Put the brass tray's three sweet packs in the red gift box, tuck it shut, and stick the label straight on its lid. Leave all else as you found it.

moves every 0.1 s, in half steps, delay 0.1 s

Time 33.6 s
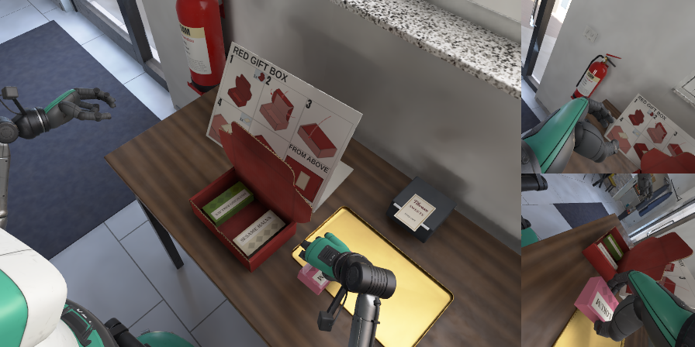C555 R532705333520596520428500569054t515512624i524582625m506582626r490543556l478542551e517684235 L405667421595531500501498400030t515475624i524431625m506430626r490460566l478461559e341708334

B485533480
B488527484
B491519489
B495511494
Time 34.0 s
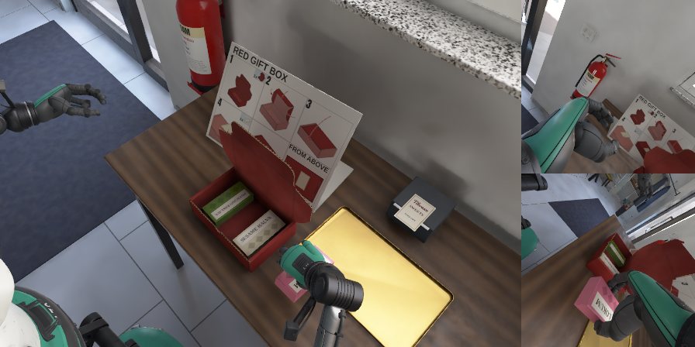C555 R519705329521596519432500573054t515512624i524582625m506582626r490543556l478542551e499684232 L398667424595531495495498400030t515475624i524431625m506430626r490460566l478461559e329708341

hold
hold
hold
hold
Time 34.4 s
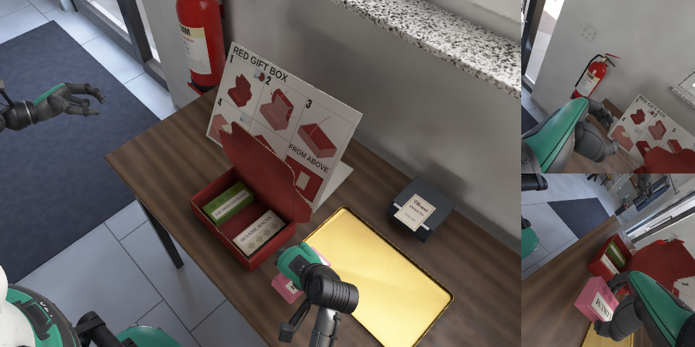C555 R518705328521596519433500574054t515512624i524582625m506582626r490543556l478542551e495684231 L397667425595531494494498400030t515475624i524431625m506430626r490460566l478461559e327708342

hold
R472472522
R446448544
R430446557
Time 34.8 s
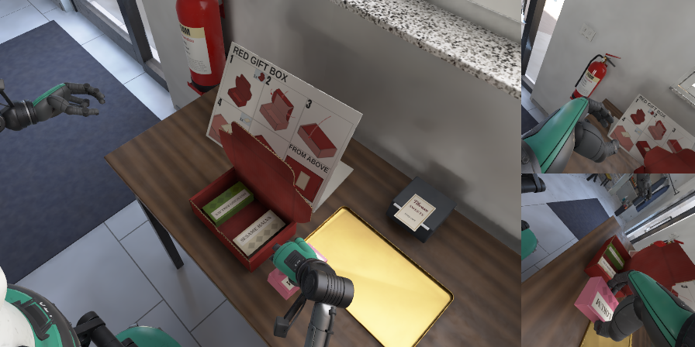C555 R514702331521596519433500574054t515512624i524582625m506582626r490543556l478542551e496684233 L397667425595531494494498400030t515475624i524431625m506430626r490460566l478461559e327708342

R424458559
R423468563
R423476567
R427486573
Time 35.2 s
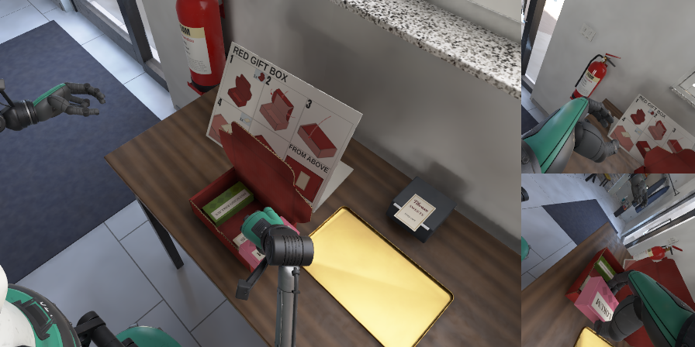C555 R498694345521596518433501574054t515512624i524582625m506582626r490543556l478542551e497685245 L397667425595531494494498400030t515475624i524431625m506430626r490460566l478461559e327708342

R433492579
R441500583
R447508582
R461518570
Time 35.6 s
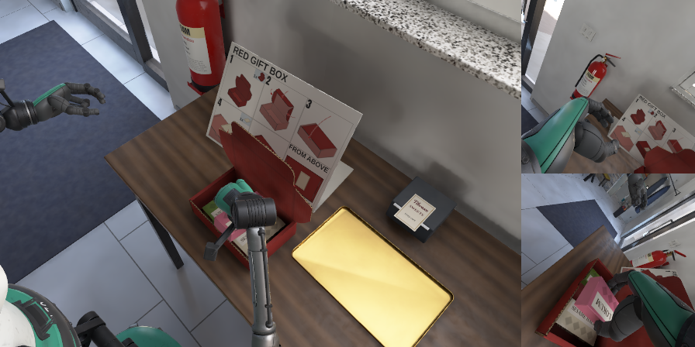C555 R486693359521596518433501574054t515512624i524582625m506582626r490543556l478542551e495686262 L397667425595531494494498400030t515475624i524431625m506430626r490460566l478461559e327708342

R476526552
R490520528
hold
hold
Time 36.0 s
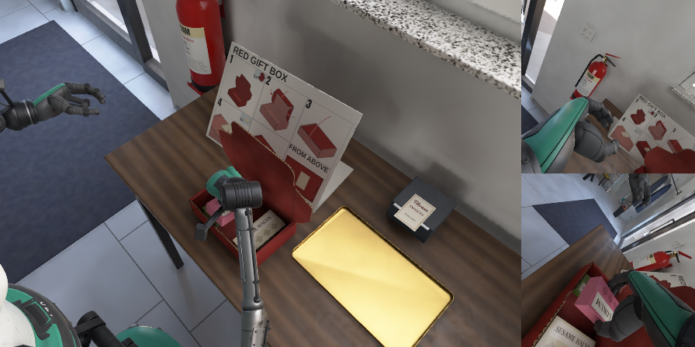C555 R480698371521596518433500574054t515512624i524582625m506582626r490543556l478542551e491686272 L397667425595531494494498400030t515475624i524431625m506430626r490460566l478461559e327708342

R500498498
R502502500498500502500
R512518506490502510500
R524538510482502518500
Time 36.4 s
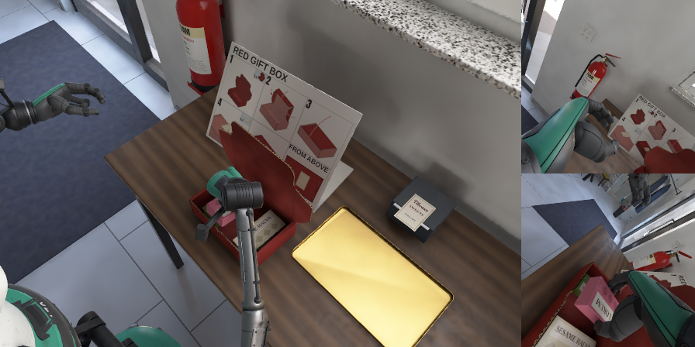C555 R480698371519597517433500574054t515512624i524582625m506582626r490543556l478542551e491686272 L397667425595531494494498400030t515475624i524431625m506430626r490460566l478461559e327708342

R522554508482502518500
R512560504488502512500
R504554500
R500540498498500502500t501520497i499489499m500490498
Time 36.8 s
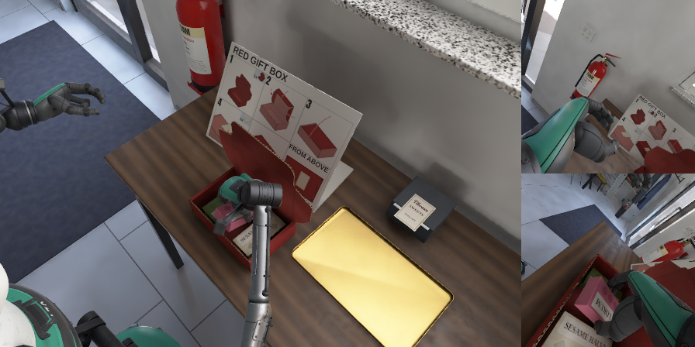C555 R484709373509599506434501575054t515512624i524582625m506582626r490543556l478542551e489686275 L397668425595531494494498400030t515475624i524431625m506430626r490460566l478461559e327708342

R500520498t500507500i499496500m500496500
Rt500499500i500501500m500501500
Rt500499500
Rt500499500i500502500m500502500
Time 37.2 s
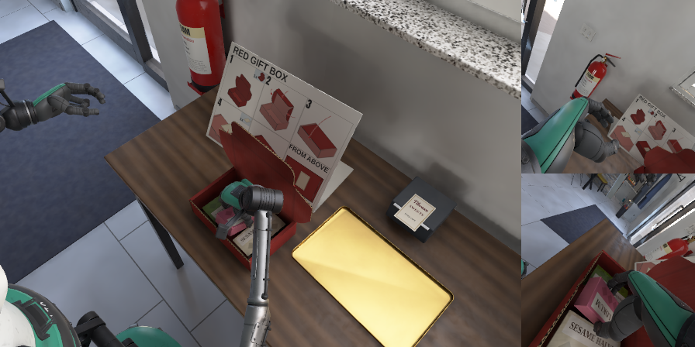C555 R483715372508600505434501575057t515510625i524582625m506582626r490543556l478542551e488688274 L397667425595531494494498400030t515475624i524431625m506430626r490460566l478461559e327708342

Rt500499500i500502500m500502500
Rt500496500i500504500m500504500
R500500500t500497500i500502500m500502500r500499502l500499501
Rt500499500r500498506l501498505
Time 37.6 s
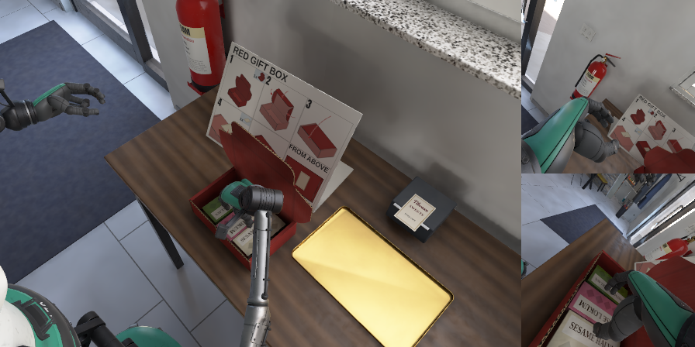C555 R483714372508600506434501575063t515508625i524586625m506586626r490543556l478542551e488688274 L397667425595531494494498400030t515475624i524431625m506430626r490460566l478461559e327708342

Rr500499504l500499504
Rr500499507l501499506
hold
Rr500499505l501499504
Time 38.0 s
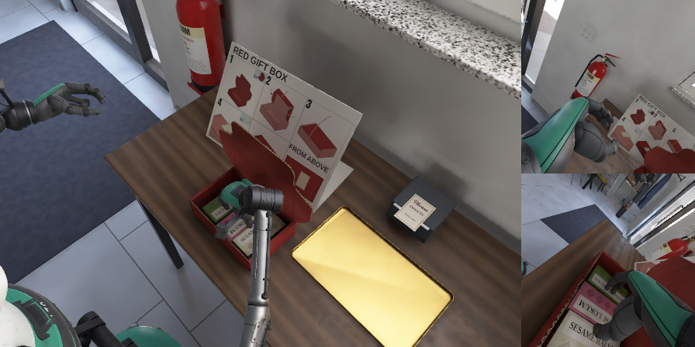C555 R484714372508600506434501575064t515507625i524586625m506586626r490540563l478540557e488688274 L397667425595531494494498400030t515475624i524431625m506430626r490460566l478461559e327708342

R498492498r500500502 L506498500502500502500
R496458494502498498500 L538490500510504510500
R496424488508496494500 L572482499520508520500
R506430480516494488500 L588478495526510526500
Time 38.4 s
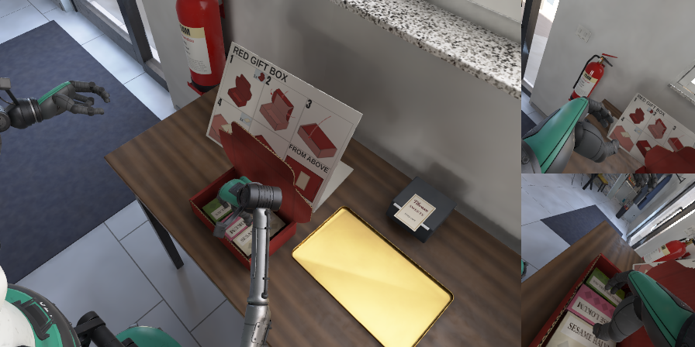C555 R483711372508599506434501575064t515507625i524586625m506586626r490540566l479539559e489687274 L401667425594534493493501400030t515475624i524431625m506430626r490460566l478461559e327707344

R518458470522490484500 L592476489526510526500
R528478464526486482500 L590474479526508526500
R534486462528486480500 L588474473526508526500
R536486462528486480500 L584474465526510526500
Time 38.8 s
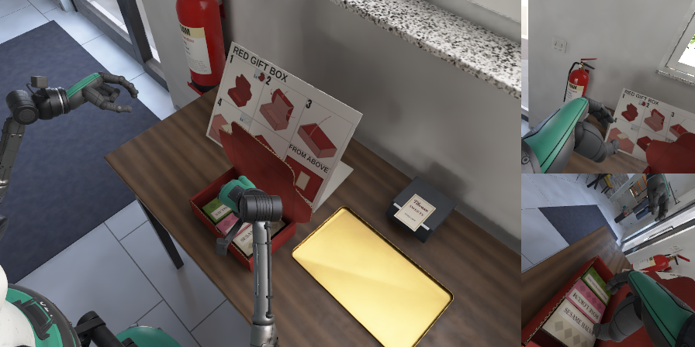C555 R486700367519596522428498570064t515507625i524586625m506586626r490540566l479539559e492687266 L419663423585552495483518403030t515475624i524431625m506430626r490460566l478461559e329701358

R538484464528486480500 L582476461526510526500e542468554
R538482468528486480500t500501500 L582478457526510526500
R536480468526486480500 L584478455526510526500
R536480468526488480500 L582480455526510526500
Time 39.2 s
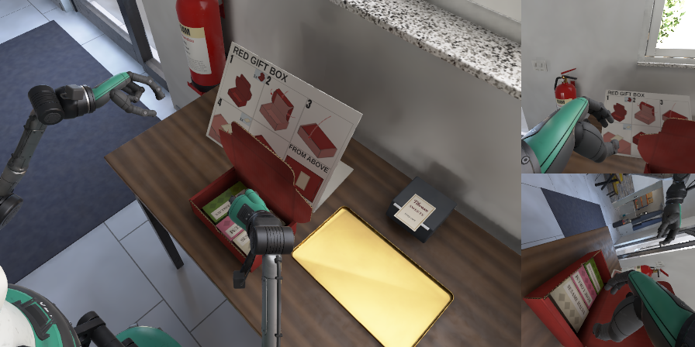C555 R496695359531583546420496560063t515508625i524586625m506586626r490540566l479539559e494689251 L439658414571570502470533411030t515475624i524431625m506430626r490460566l478461559e338694370

R538482468528488480500 L582482457526510526500
R540484466528486480500 L584482457526510526500
R540484466526486482500 L586484459526510524500
R538486470524488484500 L588486461524510524500
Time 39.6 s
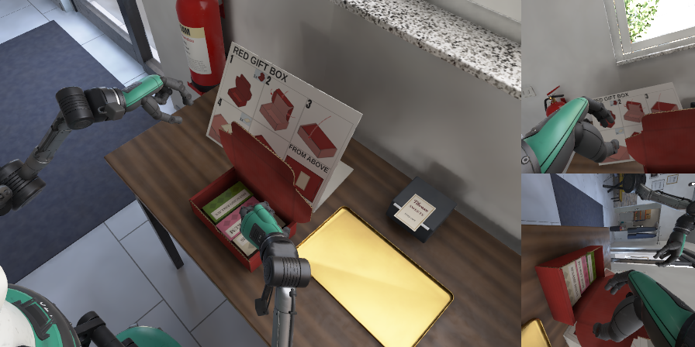C555 R504691353536567565414497551063t515508625i524586625m506586626r490540566l479539559e494688237 L457655405557581512456542421030t515475624i524431625m506430626r490460566l478461559e353686378

R534488472522490484500 L586486461524510524500
R530490476518492486500 L582486465524510524500
R526490480514494490500 L576490469520508520500
R516494488 L566492473516506516500
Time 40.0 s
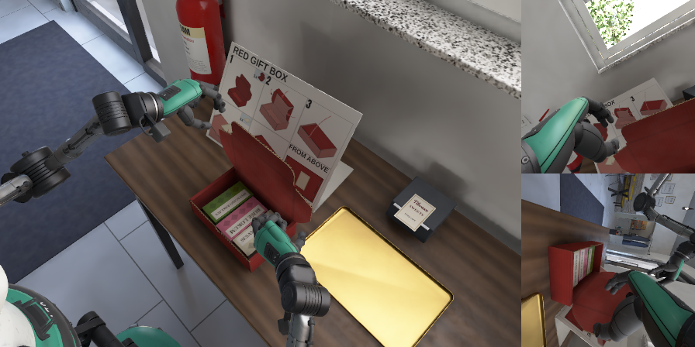C555 R510688348538553576411500545063t515508625i524586625m506586626r490540566l479539559e491689228 L472653399544587523444546431030t515475624i524431625m506430626r490460566l478461559e372676381

R506498496502500498500 L556492478512506512500
R500500500 L548494482510504508500
L540496486508504506500
L522498492506502504500
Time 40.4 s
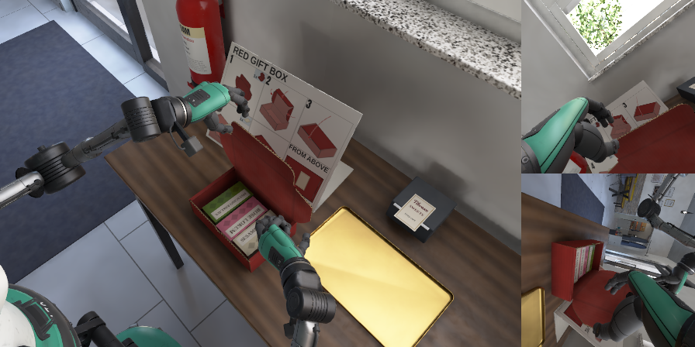C555 R512687346538550578410500544063t515508625i524586625m506586626r490540566l479539559e491689227 L486652394535588531436547439030t515475624i524431625m506430626r490460566l478461559e384670379

L506498496
L500500500500500500500
hold
L498498500
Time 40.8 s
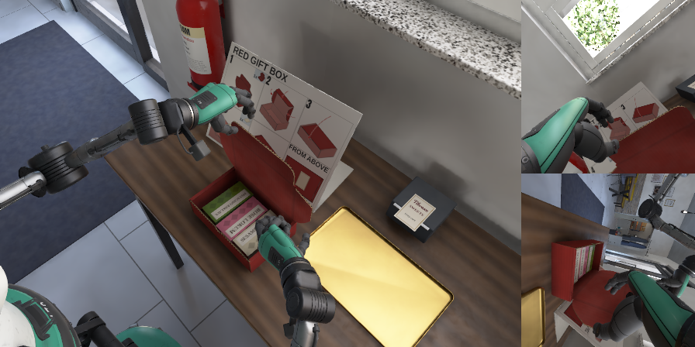C555 R512687346538550578410500544063t515508625i524586625m506586626r490540566l479539559e491689227 L488652393534588532435547440030t515475624i524431625m506430626r490460566l478461559e386668378

hold
L500500500e512522482
Le528542462
L500502500e534550450
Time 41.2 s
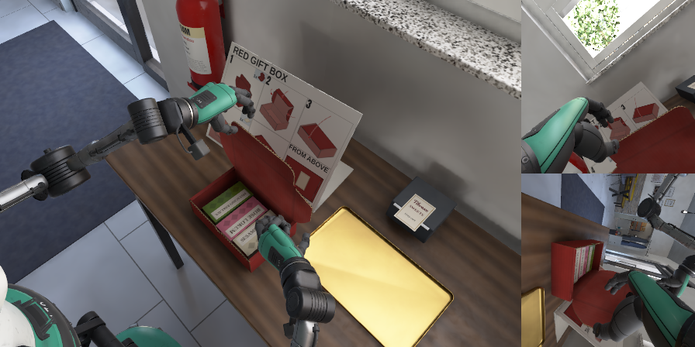C555 R512687346538550578410500544063t515508625i524586625m506586626r490540566l479539559e491689227 L488651393535588532435547440030t515475624i524431625m506430626r490460566l478461559e387670376

L500502500500500500500e536546446
Le538540442
L500502500500500500500e530530450
Le516514474
